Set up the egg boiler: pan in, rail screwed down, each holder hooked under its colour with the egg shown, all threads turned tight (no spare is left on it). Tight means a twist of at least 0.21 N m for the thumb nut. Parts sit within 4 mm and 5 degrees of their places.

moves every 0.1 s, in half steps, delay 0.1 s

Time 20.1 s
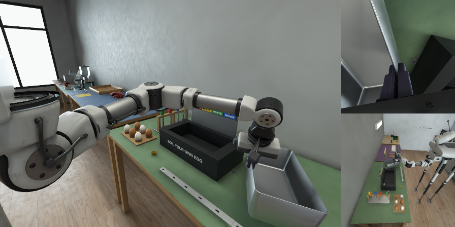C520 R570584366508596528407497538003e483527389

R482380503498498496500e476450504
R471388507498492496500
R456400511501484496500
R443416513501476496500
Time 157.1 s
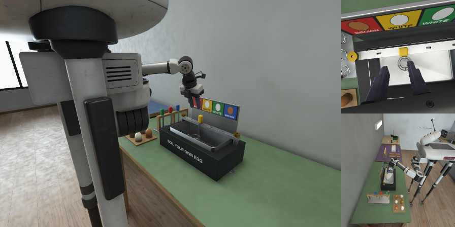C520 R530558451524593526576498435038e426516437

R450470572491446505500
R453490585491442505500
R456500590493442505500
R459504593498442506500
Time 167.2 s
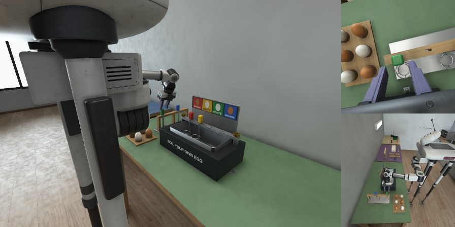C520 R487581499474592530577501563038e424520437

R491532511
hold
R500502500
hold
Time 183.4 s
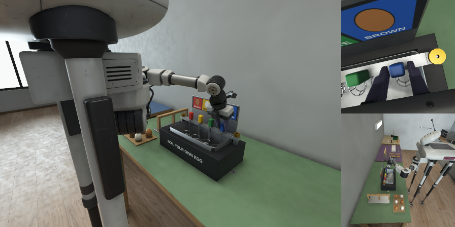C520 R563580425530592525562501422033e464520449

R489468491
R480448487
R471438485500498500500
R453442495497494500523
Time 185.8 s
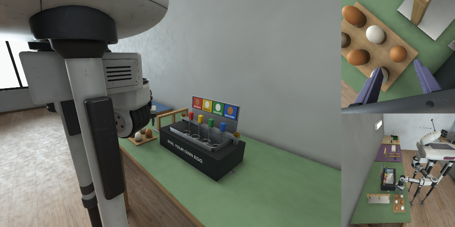C520 R465597472498594534600500503056e389538404

hold
hold
R501518506
R500536513
R501552518
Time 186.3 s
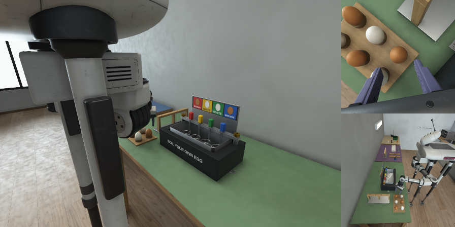C520 R465599472498594534600501503056e389540405

R501556521
R499548517
R500534513
R499518507
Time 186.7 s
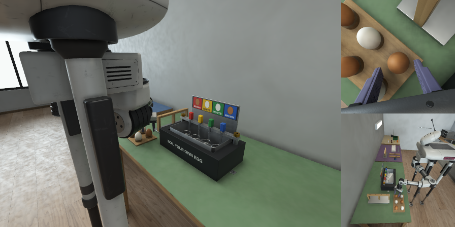C520 R465609476499594534600500503056e391545407

hold
hold
hold
R500500500500498500481
hold
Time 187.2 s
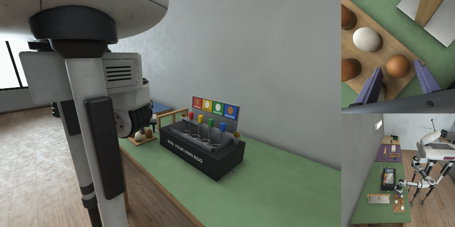C520 R465611477498594534600500503056e391546407

hold
hold
hold
hold
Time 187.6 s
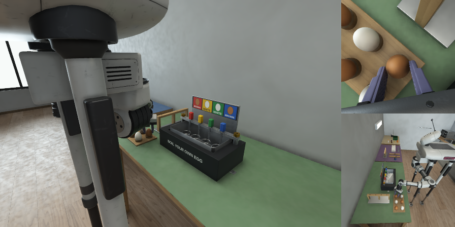C520 R465611477498594534600501504039e391546407

R500490500
R500470500500500500497
R505446497500504500500
R512426492500508500500
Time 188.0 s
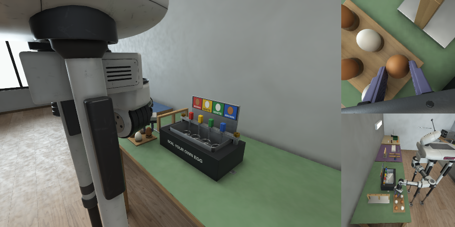C520 R466605477498594534600501503039e391543407

R528416484500516500500
R544416477500524500500
R558422472500532500500
R566430468498536499500
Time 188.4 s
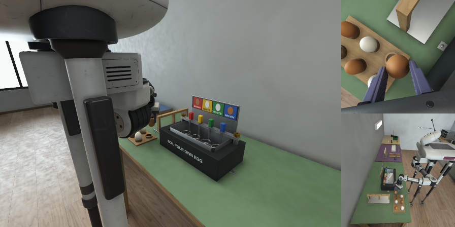C520 R474588472504594534599501487039e392534409

R570438464498538499500
R575444460500538500500
R577448459500538500500
R581454457498538499500
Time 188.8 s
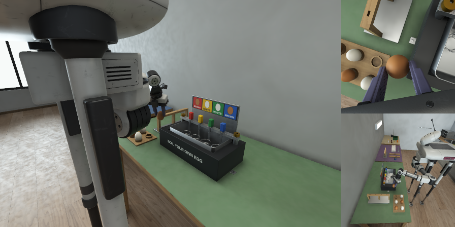C520 R489576464513594531592501460039e397528415

R582464455498538499500
R583476457499536502500
R580500464499536502500
R576526476500534500500
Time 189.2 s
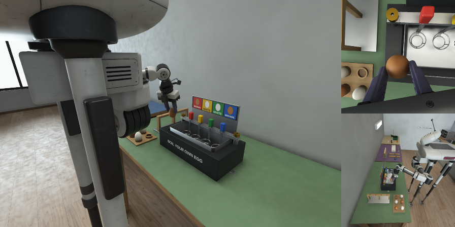C520 R506571456520595526578501437039e406525425

R566556491498532499500
R554580502498528499500
R541584510500520500500
R527572511e518548519
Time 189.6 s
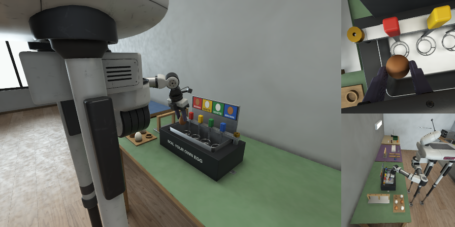C520 R518585455525595521564500423039e414533432

R514546508e510532510
R505520504
hold
R500498500
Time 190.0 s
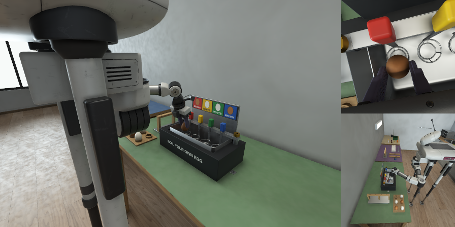C520 R520592457525595521563500423039e415537434

hold
R502508501498502499500
R503522505
R508534509
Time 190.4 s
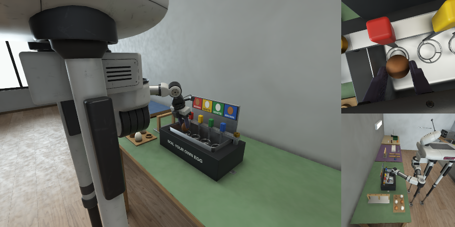C520 R520594457526595520563500422039e415538434

R510536510
R511530509
R508524506
R505518504
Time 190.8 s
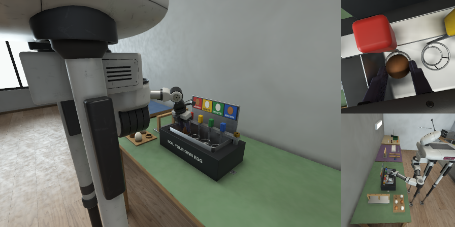C520 R522600459526595520563499422039e418541435

R503514502
R503508502
hold
hold
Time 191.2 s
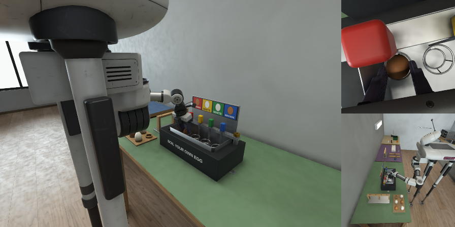C520 R523602459526594520563500422039e418542436

hold
R498502499500500500509
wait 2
R500502500
hold
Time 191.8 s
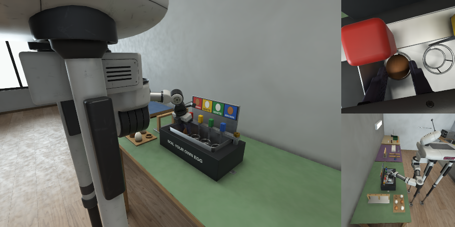C520 R523602459526594520563500422047e418543436

hold
R496488499
R492466494
R486444489
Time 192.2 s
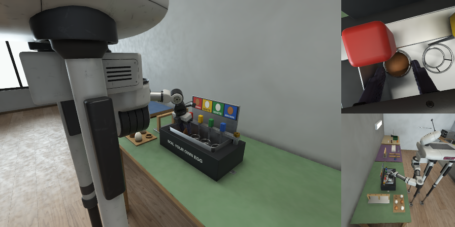C520 R522601459526595520563499422048e418542436

R480428484500498500500
R472416480497488500508
R463406478493474502500
R452410480492460504500
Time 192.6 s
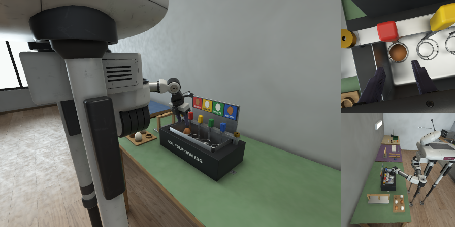C520 R516582455523595521570499428048e413531432

R440424483491446505500
R425450488489438507500
R413480494491436505500
R406508502493436505500
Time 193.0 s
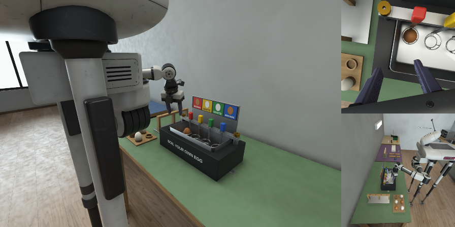C520 R501571452511597522593498463056e406522424

R405528506495436506500
R408540509498436506500
R412546511502436507500
R415548514505436507500e472506465
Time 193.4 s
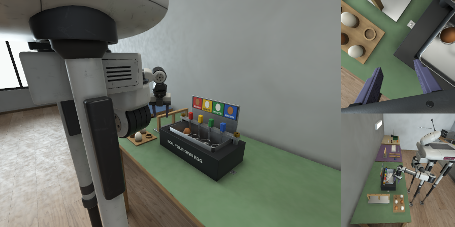C520 R482578454497597522600501509056e398520414

R418550516506436505500
R420552520509436505500
R423554526511436506500
R426560528512440504500
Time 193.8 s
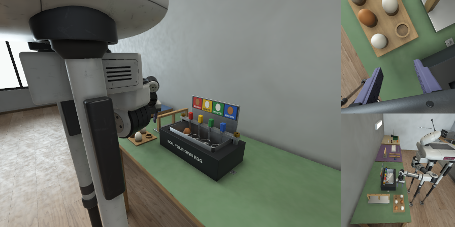C520 R465589458483596523585502553056e393523408

R429570531510452503500
R440570527507468503500
R460564522504484501500
R478556515
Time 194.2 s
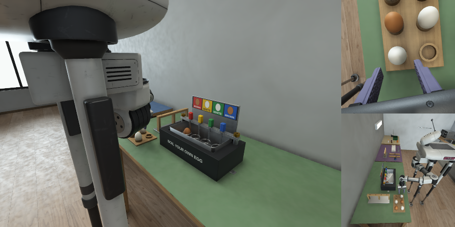C520 R453603463475594523568500573056e391529406

R487550513502500501500
R490536510
R496516505
hold
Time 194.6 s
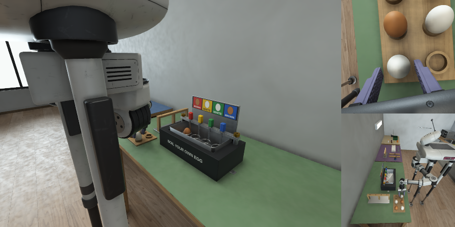C520 R451611465475594523568500573056e390533406

hold
hold
R500500500500500500481
hold
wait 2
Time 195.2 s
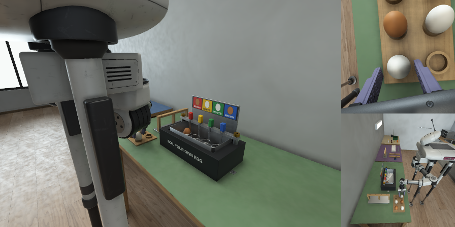C520 R451611465475594523568500573043e390533406

hold
hold
R500498500
R500482500500500500497
R501460498
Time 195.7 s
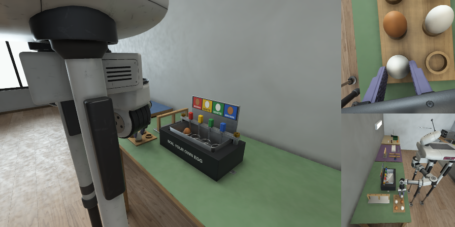C520 R451610465475594524568500573039e390533406

R512438494500506500500
R526424490500512500500
R542424485500524500500
R555430480500534500500
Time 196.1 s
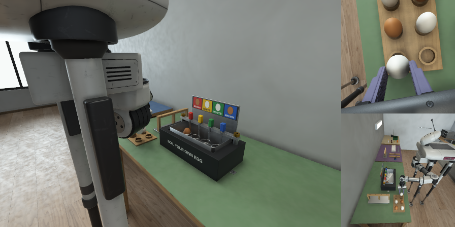C520 R455597464476594525572500569039e391527405

R563438479500544500500
R564446477498548499500
R566452478498548499500
R567454477500548500500
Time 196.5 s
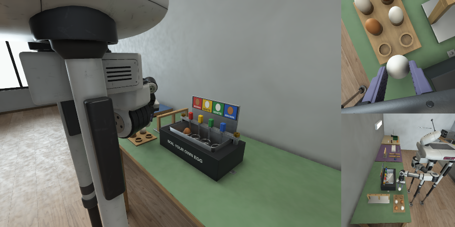C520 R469583459487594531592500539039e393519407

R570458474500548500500
R571462475500548500500
R574466475500548500500
R577470474498548499500
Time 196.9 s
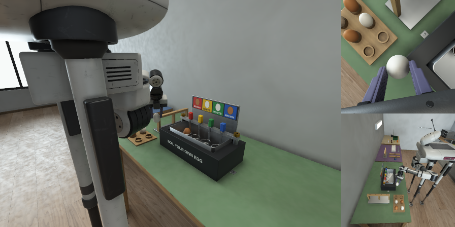C520 R484575453498594534600500505039e397516412

R579476471498548499500
R579482471500548500500
R581488470500548500500
R581494470498550499500
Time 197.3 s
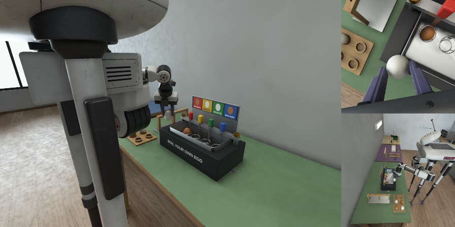C520 R501571447510594532595501470039e405516421

R581502473498550499500
R581510475500548500500
R579524478500546500500
R574540485500544500500
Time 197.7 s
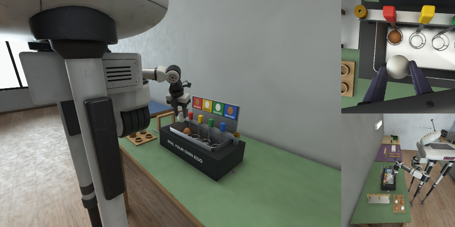C520 R516572443519594527581500442039e413517428

R566562494498538499500e547544543
R556576504500530500500e546554539
R538572510500518500500e530544527
R522558510e523532516
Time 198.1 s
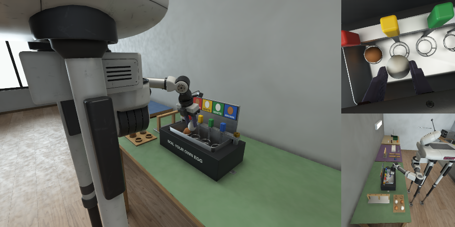C520 R530587442525595521563500422039e425527439

R509532507
hold
hold
hold
hold
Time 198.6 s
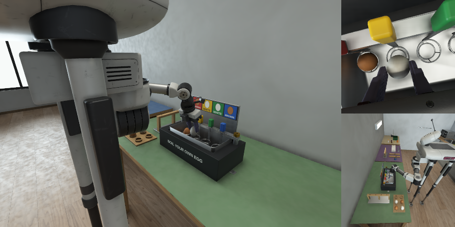C520 R531592443526594521563500422039e426530440

R505514504
R509528507
R511536509
R510534510
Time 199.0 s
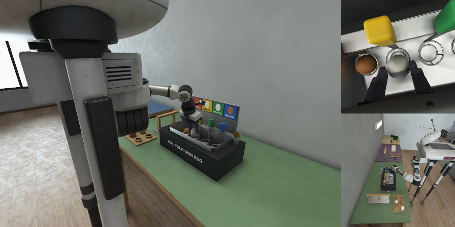C520 R532596444525594521563500422039e428532441

R509528507
R508520506
R503514502
R502510501
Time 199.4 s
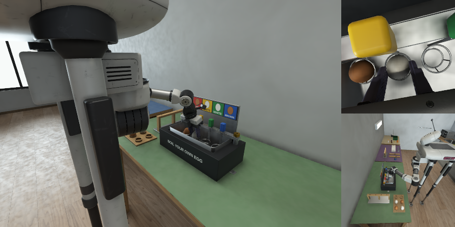C520 R534601446526594521563500422039e429535442

hold
hold
R500502500
hold
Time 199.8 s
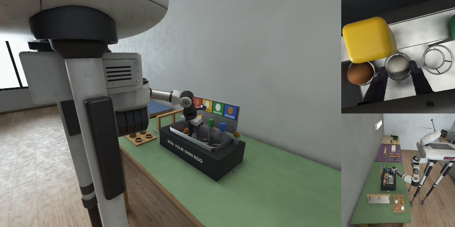C520 R534602446526594521563500422039e429535442

R500502500500500500509
hold
hold
hold
hold
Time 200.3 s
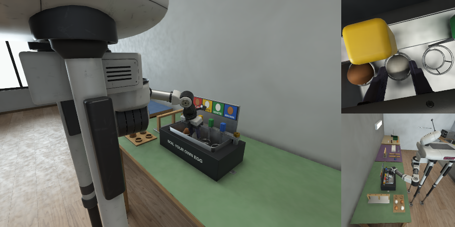C520 R534602446526594521563500422043e429535442

hold
R500496500
R495478496
R489460491
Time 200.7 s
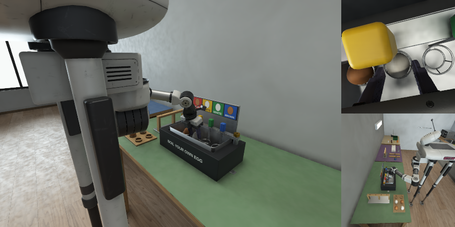C520 R534601446526594521563500422048e429534442

R484442488
R479434488
R464434497499496502500
R444442512499490502507
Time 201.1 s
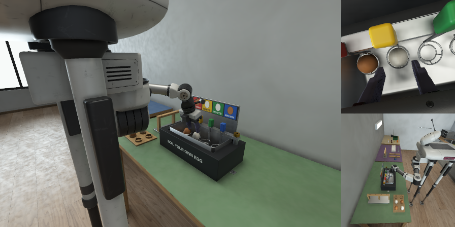C520 R530589443526594521563500423048e424527438

R422454530497482500500
R406464547496472502500
R397476558498464503500
R394488562499462502500
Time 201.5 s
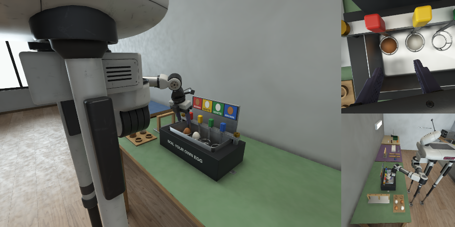C520 R513580451521595523575499434055e409524427

R393500563499462502500
R393508563499460502500
R396520563500460503500
R399528562502462501500
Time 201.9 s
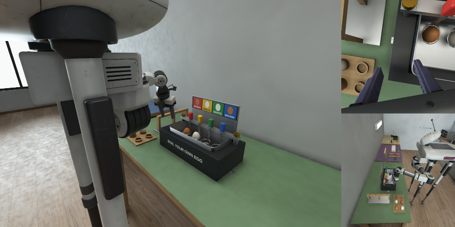C520 R494580462514595527589499454055e399524417

R400536561503462500500
R401542559504462501500
R404550559504462501500
R410554558504464501500
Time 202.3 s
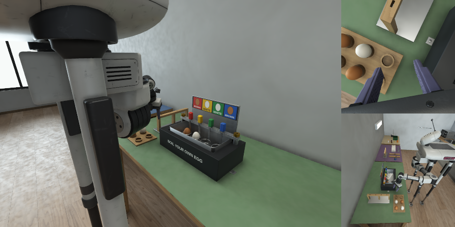C520 R470588476505595531599500484055e391529407

R419560556504470501500
R434564550503480500500
R460564540503490500500
R483558527
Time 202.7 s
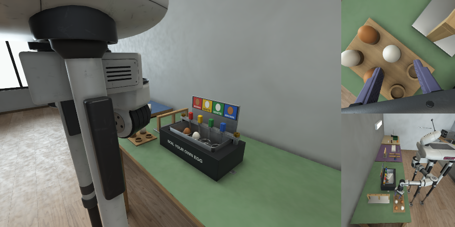C520 R454601487499594533600500503055e390537406

R498548519
R502540514500500500500
R501524508
hold
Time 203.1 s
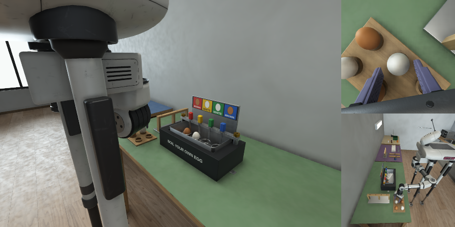C520 R453611491499594534600500503055e391541408

hold
hold
R500500500500500500482
hold
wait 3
